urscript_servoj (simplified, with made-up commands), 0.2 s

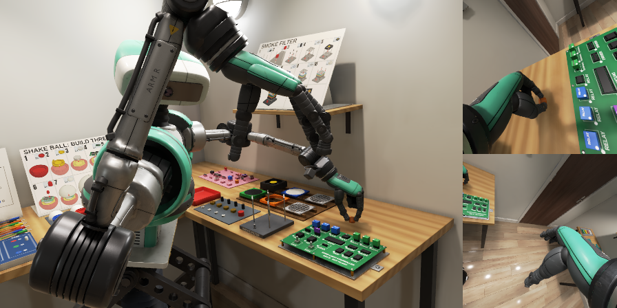R joints -21 80 95 117 99 -115 18, 299 -434 384, 0 -1 -100, 100 0 0, 96, tips 15 -12 123, 21 106 124, 4 106 125, -13 107 122, -28 104 102. L joints 94 40 -94 97 58 -49 37, 602 63 44, 8 1 -100, -86 51 -7, 3, tips 15 -34 124, 16 -60 125, 6 -44 67, -10 -41 60, -21 -40 54. Torso joints 194. Base. Camera 216 -901 486, 4 98 -21, 99 -6 -9
right: servoj([-0.3656, 1.3972, 1.6639, 2.0384, 1.7211, -2.0106, 0.3167])
right: rq_move(0)
right: set_thumb([0.015, -0.012, 0.123])
right: set_index([0.021, 0.106, 0.124])
right: set_middle([0.004, 0.106, 0.125])
right: set_ring([-0.013, 0.107, 0.122])
right: set_little([-0.028, 0.104, 0.102])
left: servoj([1.6474, 0.6953, -1.6449, 1.6907, 1.0109, -0.8510, 0.6502])
left: rq_move(248)
left: set_thumb([0.015, -0.034, 0.124])
left: set_index([0.016, -0.060, 0.125])
left: set_middle([0.006, -0.044, 0.067])
left: set_ring([-0.010, -0.041, 0.060])
left: set_little([-0.021, -0.040, 0.054])
set_torso([0.194])
set_base([0.000, 0.000, 0.0000])

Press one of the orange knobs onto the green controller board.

left: servoj([1.6750, 0.6233, -1.7023, 1.7385, 0.7775, -1.0076, 0.7465])
left: rq_move(255)
left: set_thumb([0.016, -0.041, 0.122])
left: set_index([0.017, -0.052, 0.123])
left: set_middle([0.006, -0.044, 0.066])
left: set_ring([-0.010, -0.041, 0.059])
left: set_little([-0.021, -0.041, 0.053])
set_base([0.000, 0.000, 0.0001])
